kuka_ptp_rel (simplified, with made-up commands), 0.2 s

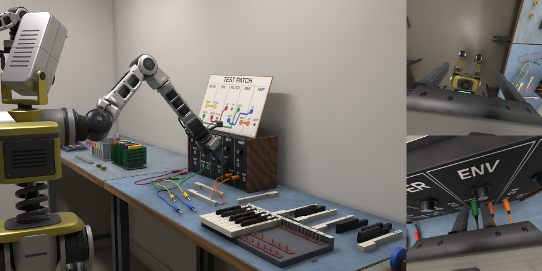R joints 151 38 107 103 -59 -14 -108, 160 -740 107, 12 -63 -77, -98 -18 0, 27. L joints 154 2 -111 59 153 -110 57, 341 -4 464, 0 0 -100, 0 -100 0, 110. Torso joints 390. Base. Camera -1471 34 495, 91 -39 -16, -39 -92 0

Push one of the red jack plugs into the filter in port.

R: PTP_REL {A1 0.85, A2 -1.05, A3 -0.48, A4 1.06, A5 -0.51, A6 0.16, A7 0.18}
L: PTP_REL {A1 0.03, A2 0.06, A3 0.01, A4 0.08, A5 0.00, A6 0.02, A7 0.01}
